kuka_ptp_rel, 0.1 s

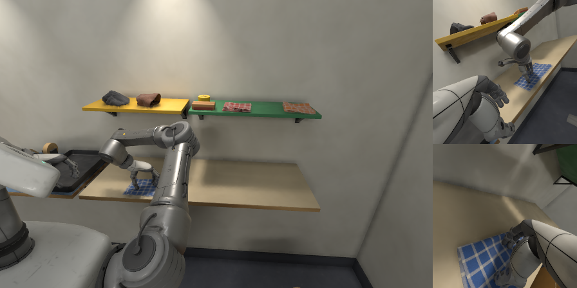R joints 106 25 -94 76 -99 98 -54, 635 0 17, 1 -1 -100, 56 -83 2, 58, tips 13 14 134, 25 88 135, 7 88 135, -12 89 132. L joints 115 102 -114 124 -73 30 -166, 495 246 121, 6 -26 -96, -89 43 -18, 41, tips 14 -22 134, 25 -80 135, 7 -80 135, -11 -80 131. Torso joints 525. Base. Camera -194 -364 622, 91 4 -42, 5 -100 2

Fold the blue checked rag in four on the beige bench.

R: PTP_REL {A1 0.06, A2 0.57, A3 0.00, A4 1.08, A5 -0.60, A6 -0.86, A7 -1.33}
R: GRIP(59.0)
L: GRIP(41.8)
